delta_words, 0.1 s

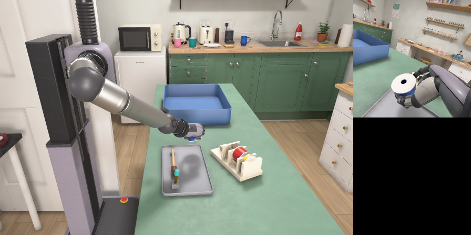R 68 493 869, 6 81 58, 97 -18 14, 34, tips 12 8 104, 12 71 105, 5 38 52, -9 36 47. Base. Camera 583, 0 43 90, 100 1 0

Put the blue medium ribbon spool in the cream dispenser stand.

R right 20 up 19 near 7 tipnear 11 tipright 5 close 15t501516498i501484498m500500500r500500500 B500500500
